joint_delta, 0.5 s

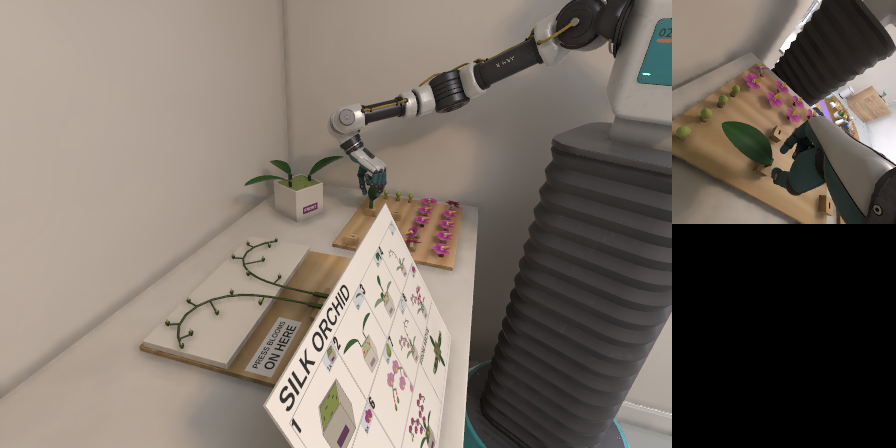R joints 4 59 61 85 -108 -143, 228 -577 889, 5 3 -100, -49 87 0, 13, tips 15 27 124, 15 67 126, 6 44 74, -10 40 66, -21 39 59. Torso joints 455. Base. Camera 1012 159 1333, -58 -67 -46, -76 65 2

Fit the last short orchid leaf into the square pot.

R533462451441498469499t500500500i500499500m500499500r500500500l500501499 B500500500
